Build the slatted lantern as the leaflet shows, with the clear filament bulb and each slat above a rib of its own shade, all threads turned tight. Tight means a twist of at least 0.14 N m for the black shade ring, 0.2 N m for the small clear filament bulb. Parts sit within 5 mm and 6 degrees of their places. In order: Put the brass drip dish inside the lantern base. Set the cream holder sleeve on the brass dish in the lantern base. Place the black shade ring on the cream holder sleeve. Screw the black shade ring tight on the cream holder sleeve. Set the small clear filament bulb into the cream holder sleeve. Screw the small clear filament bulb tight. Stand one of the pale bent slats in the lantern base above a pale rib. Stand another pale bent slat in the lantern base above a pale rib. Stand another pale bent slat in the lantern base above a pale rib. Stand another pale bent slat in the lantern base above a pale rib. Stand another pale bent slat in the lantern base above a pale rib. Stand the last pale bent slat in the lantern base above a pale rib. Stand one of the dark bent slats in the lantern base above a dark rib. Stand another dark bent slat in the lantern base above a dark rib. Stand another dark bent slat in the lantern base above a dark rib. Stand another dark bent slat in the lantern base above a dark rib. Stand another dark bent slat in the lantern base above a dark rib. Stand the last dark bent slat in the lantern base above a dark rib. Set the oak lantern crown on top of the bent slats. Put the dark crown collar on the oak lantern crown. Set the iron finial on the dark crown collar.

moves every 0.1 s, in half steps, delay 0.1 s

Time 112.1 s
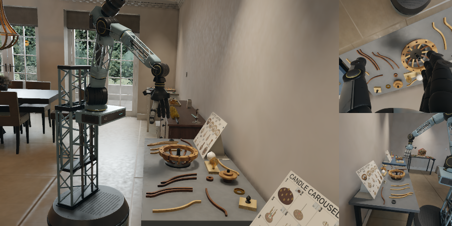C512 R484588633500600500534500594152t500408676i530590678m500590678r470590678e397460680

hold
B500500498
B500500492
B500500483
B500500474
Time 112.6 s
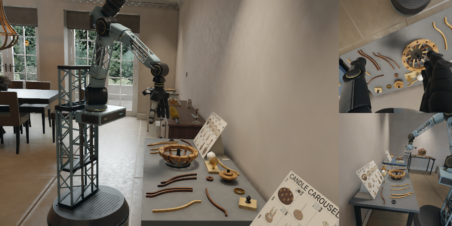C512 R483588631500600500535500594152t500408676i530590678m500590678r470590678e397460680

R498500498 B500500465
B500500458
R498500498 B500500450
B500500444
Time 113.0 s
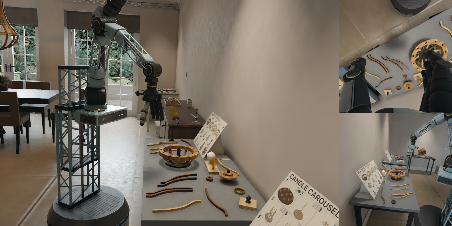C512 R472588618500600500545500589152t500408676i530590678m500590678r470590678e393460676

B500500438
B500500433
B500500428
R498500498 B500500424
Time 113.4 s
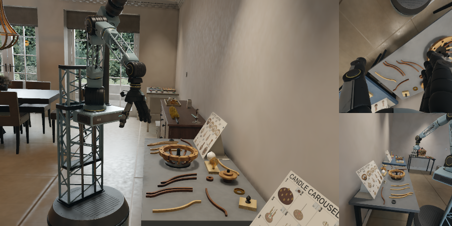C512 R450588598500600500561500579152t500408676i530590678m500590678r470590678e383460670

B500500422
B500500420
B500500419
B500500419
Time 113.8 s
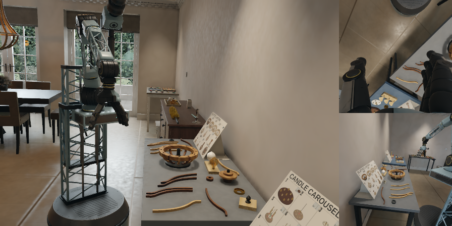C512 R418588579500600500577500563152t500408676i530590678m500590678r470590678e370460665

B500500421
B500500423
B500500426
B500500430
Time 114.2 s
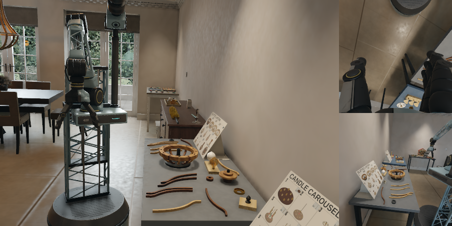C512 R383588568500600500590500544152t500408676i530590678m500590678r470590678e355460663

B500500435
B500500440
B500500446
R502500500 B500500453
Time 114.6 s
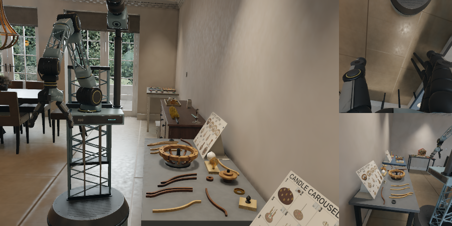C512 R353588566500600500596500526152t500408676i530590678m500590678r470590678e343460664

B500500461
B500500470
R502498500 B500500478
B500500486
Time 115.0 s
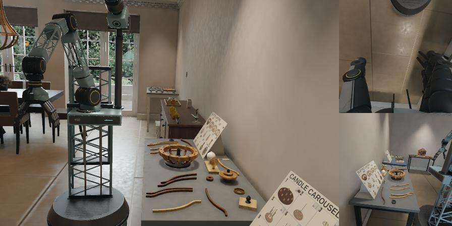C512 R336588567500600500599500516152t500408676i530590678m500590678r470590678e336460666

R504500500 B501500494
B506500500
B515500501
B526500501
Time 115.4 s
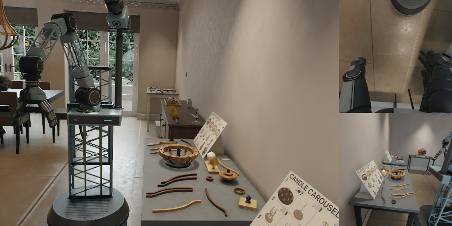C512 R334588566500600500599500514152t500408676i530590678m500590678r470590678e335460665

B536500500
B544500500
B552500500
R500500500 B559500500
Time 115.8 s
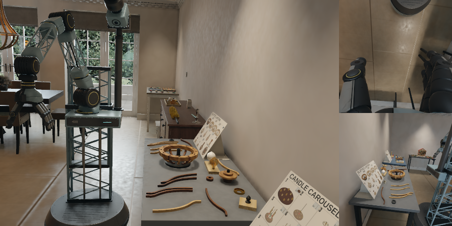C512 R337588550500600500599500514152t500408676i530590678m500590678r470590678e337460652

B565500500
B568500500
B571500500
B571500500
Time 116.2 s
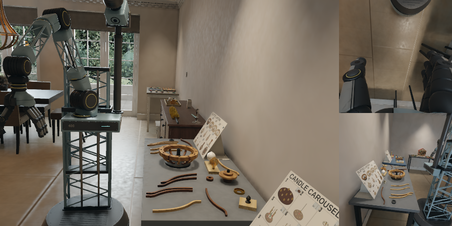C512 R341588523500600500599500514152t500408676i530590678m500590678r470590678e341459626

B570500500
B567500500
B563500500
B557500501
